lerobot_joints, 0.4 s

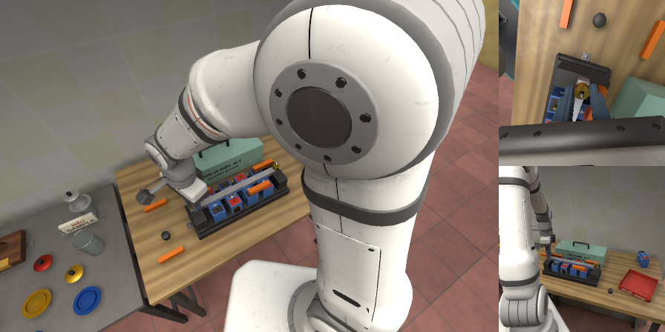R joints -59 14 124 0 42 -91, 268 352 861, 0 0 -100, 50 87 0, 21. Torso joints 387. Base. Head 8 53. Camera -3 161 1410, 60 9 -79, 14 -99 0
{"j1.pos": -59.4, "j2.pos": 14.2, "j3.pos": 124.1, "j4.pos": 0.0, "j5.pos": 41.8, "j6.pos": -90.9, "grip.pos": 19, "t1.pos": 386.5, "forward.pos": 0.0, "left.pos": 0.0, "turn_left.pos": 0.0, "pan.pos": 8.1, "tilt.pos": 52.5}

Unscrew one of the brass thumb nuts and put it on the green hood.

{"j1.pos": -59.5, "j2.pos": 13.7, "j3.pos": 124.3, "j4.pos": -0.3, "j5.pos": 41.6, "j6.pos": -141.9, "grip.pos": 0, "t1.pos": 386.6, "forward.pos": -0.1, "left.pos": 0.0, "turn_left.pos": 0.0, "pan.pos": 7.9, "tilt.pos": 52.5}
